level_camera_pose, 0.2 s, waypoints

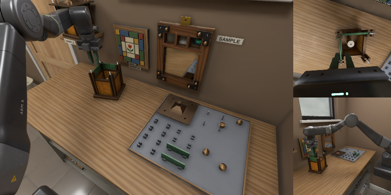R -293 385 749, 1 100 1, 98 0 -19, 20. Base. Camera 596, -2 66 75, 100 3 0
R427596437501600501598500481020 B500500500

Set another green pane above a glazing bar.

R435591429500600501600500492020
